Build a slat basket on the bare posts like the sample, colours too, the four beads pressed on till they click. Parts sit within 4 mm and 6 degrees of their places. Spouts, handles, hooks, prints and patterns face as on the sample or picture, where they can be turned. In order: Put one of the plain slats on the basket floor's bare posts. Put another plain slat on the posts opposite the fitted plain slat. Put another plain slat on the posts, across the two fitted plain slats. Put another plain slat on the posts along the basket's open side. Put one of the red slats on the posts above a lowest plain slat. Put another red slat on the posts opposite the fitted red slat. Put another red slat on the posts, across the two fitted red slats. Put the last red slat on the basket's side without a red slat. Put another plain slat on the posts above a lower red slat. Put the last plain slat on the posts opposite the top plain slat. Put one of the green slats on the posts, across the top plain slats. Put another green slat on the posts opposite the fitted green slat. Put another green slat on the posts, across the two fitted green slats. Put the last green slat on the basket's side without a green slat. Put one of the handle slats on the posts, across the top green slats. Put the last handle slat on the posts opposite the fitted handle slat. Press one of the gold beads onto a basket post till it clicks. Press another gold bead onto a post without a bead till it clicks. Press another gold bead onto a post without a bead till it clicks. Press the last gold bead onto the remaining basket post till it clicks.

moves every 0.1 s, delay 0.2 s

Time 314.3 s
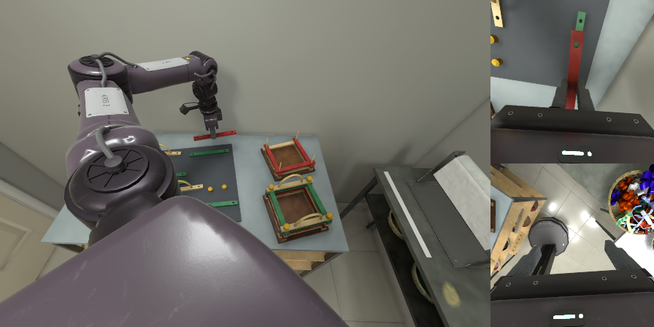C552 R618572218500600500564500423110e575493155 L472643401500600500476500597015e432552343 E550552

L553494509501498500500
L550496508501498500500
L545497508500498500500e549498510
L534497506
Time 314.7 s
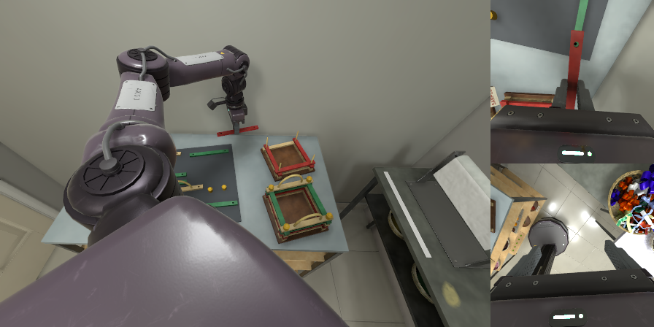C552 R618572218500600500564500423110e575493155 L495642406500600500473500596015e451552350 E550552

L521498503
L508500500
L501499499
hold
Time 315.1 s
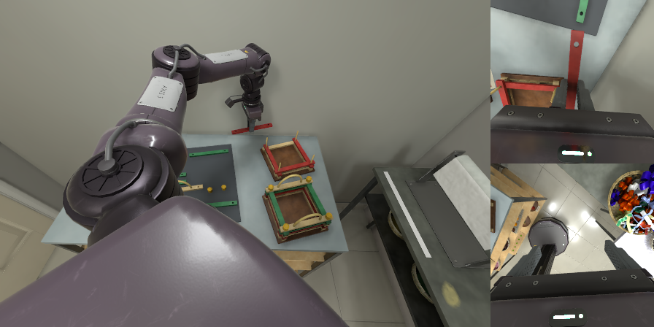C552 R617572218500600500564500423110e574494155 L506641408500600500472500596015e462552352 E550552

hold
hold
hold
B503498500
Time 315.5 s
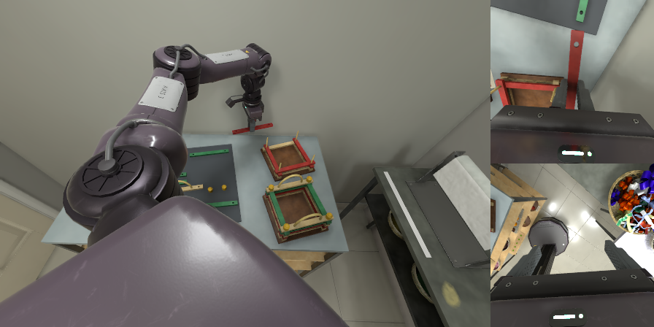C552 R618572218500600500564500423110e575494155 L506641408500600500472500596015e463552352 E550552

B511491500
B522481500
B532472500
B538468500
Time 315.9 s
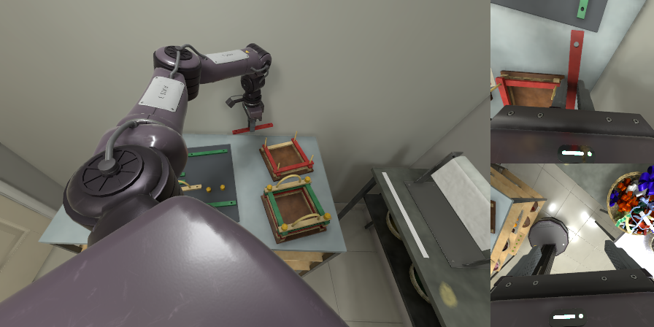C552 R619571218501600500564499423110e578494155 L508642408501600500472500596015e466552352 E550552

B539467500
B536470500
B528476500
B517485500
